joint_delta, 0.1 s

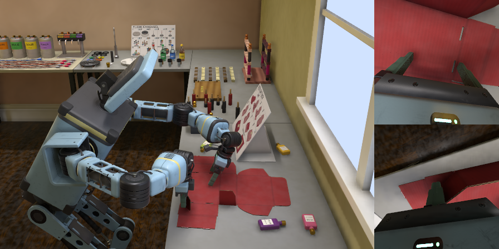R joints 126 39 -99 113 90 -82 73, 465 -154 32, 0 0 -100, -1 100 0, 0. L joints 117 11 -91 56 -77 102 -134, 563 94 18, -40 0 -92, -1 100 0, 110. Torso joints 320. Base. Camera 674 -1495 1010, -12 90 -42, 99 13 -2

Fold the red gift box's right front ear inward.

R501452504430519528476500 L491501496500497492500501 T496 B500500500
